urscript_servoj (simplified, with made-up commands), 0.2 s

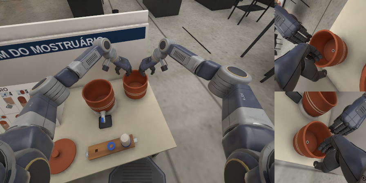R joints 16 78 -85 44 100 -63 -73, 642 -70 194, 21 -16 -96, -1 99 -16, 36, tips 15 21 124, 21 72 125, 4 72 126, -12 73 122, -28 75 110. L joints 17 71 -68 46 83 -71 -74, 641 95 195, 21 17 -96, 0 98 17, 36, tips 15 -21 124, 21 -72 125, 4 -72 125, -13 -73 122, -27 -75 109. Torso joints 626. Base. Head 0 54. Camera 108 0 738, 58 0 -81, 0 -100 0
right: servoj([0.2717, 1.3595, -1.4904, 0.7647, 1.7494, -1.1039, -1.2812])
right: rq_move(160)
right: set_thumb([0.015, 0.021, 0.124])
right: set_index([0.021, 0.072, 0.125])
right: set_middle([0.004, 0.072, 0.126])
right: set_ring([-0.012, 0.073, 0.122])
right: set_little([-0.028, 0.075, 0.110])
left: servoj([0.3034, 1.2403, -1.1939, 0.8023, 1.4466, -1.2400, -1.2855])
left: rq_move(160)
left: set_thumb([0.015, -0.021, 0.124])
left: set_index([0.021, -0.072, 0.125])
left: set_middle([0.004, -0.072, 0.125])
left: set_ring([-0.013, -0.073, 0.122])
left: set_little([-0.027, -0.075, 0.109])
set_torso([0.626])
set_base([0.000, 0.000, 0.0000])
set_head([0.0001, 0.9441])

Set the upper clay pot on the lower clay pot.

right: servoj([0.2724, 1.3596, -1.4920, 0.7662, 1.7472, -1.1012, -1.2792])
right: set_thumb([0.015, 0.022, 0.124])
right: set_middle([0.004, 0.073, 0.126])
left: servoj([0.3042, 1.2388, -1.1947, 0.8040, 1.4434, -1.2364, -1.2760])
left: rq_move(159)
left: set_index([0.020, -0.072, 0.125])
left: set_ring([-0.013, -0.072, 0.122])
set_base([0.000, 0.000, 0.0001])
